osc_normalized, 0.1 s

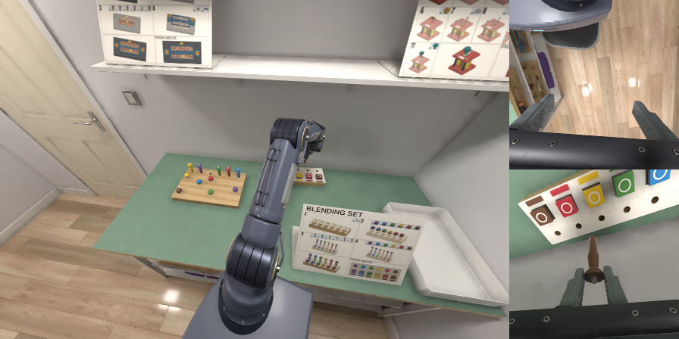R 14 -862 999, 3 -47 -88, 100 5 0, 26. L 278 208 1109, 0 0 -100, 0 100 0, 110. Base. Head -67 46. Camera 2 -76 1606, 27 -64 -72, -92 -39 0

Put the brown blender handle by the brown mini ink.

[-0.124, -0.055, -0.054, 0.000, 0.000, 0.000, 0.71, 0.000, 0.000, 0.000, 0.000, 0.000, 0.000, -1.00, 0.000, 0.000, 0.000, 0.000, 0.000]
